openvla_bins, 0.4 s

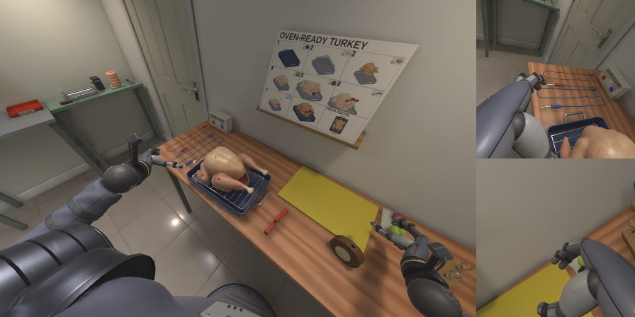R 487 215 521, -11 -30 95, 99 -9 9, 62, tips 15 8 124, 23 85 126, 6 85 125, -10 40 66, -21 39 59. L -259 -1 616, 59 -1 81, 76 35 -55, 96, tips 16 37 106, 21 -130 107, 4 -130 108, -12 -131 104, -30 -123 86. Base. Camera 1533, 0 -70 -71

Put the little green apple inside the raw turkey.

180 170 129 111 167 167 164 128 128 128 128 128 128 128 128 128 128 128 128 128 128 128 128 129 128 128 128 129 255 128 128 128 128 128 128 128 128 128 128 128 128 128 128 128 128 128 128
